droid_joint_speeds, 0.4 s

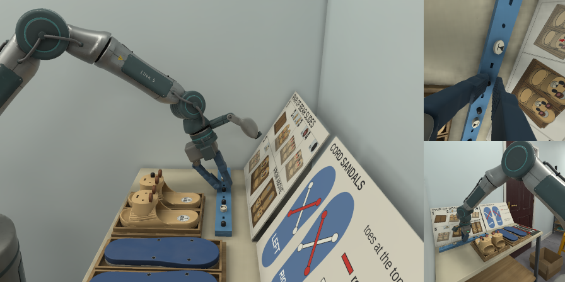R joints 15 36 90 -17 31 124, 695 -211 36, 34 -24 -91, 74 -53 42, 13. Torso joints 44. Base. Camera 111 -1013 517, 52 78 -34, 83 -56 0

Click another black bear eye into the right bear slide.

[0.00, 0.05, 0.01, -0.03, -0.05, 0.03, 0.85, 0.000, 0.000, 0.000, 0.000]
